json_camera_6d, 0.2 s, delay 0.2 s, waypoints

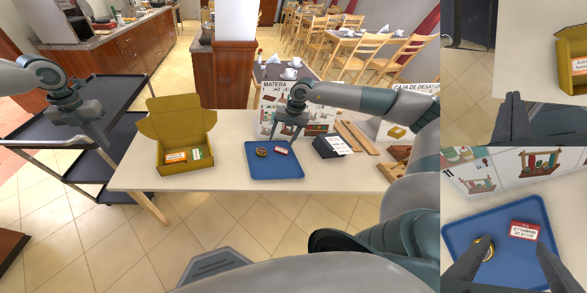R 294 -30 723, -1 67 74, 91 31 -27, 82. L -433 -9 557, 0 66 75, 97 -17 15, 0. Base. Head -15 48. Camera 607, 0 -67 -74
{"right": {"position": [0.294, -0.030, 0.723], "rotation": [0.414, -0.674, 0.611, 0.910, 0.311, -0.273], "gripper": 0.082}, "left": {"position": [-0.433, -0.009, 0.557], "rotation": [-0.230, -0.726, 0.648, 0.973, -0.174, 0.151], "gripper": 0.000}, "base": [0.000, 0.000, 0.000], "head": [-0.268, 0.836]}

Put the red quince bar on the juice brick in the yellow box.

{"right": {"position": [0.321, -0.026, 0.731], "rotation": [0.440, -0.668, 0.600, 0.898, 0.327, -0.295], "gripper": 0.085}, "left": {"position": [-0.434, -0.009, 0.557], "rotation": [-0.236, -0.731, 0.640, 0.972, -0.175, 0.158], "gripper": 0.005}, "base": [0.000, 0.000, 0.000], "head": [-0.266, 0.836]}
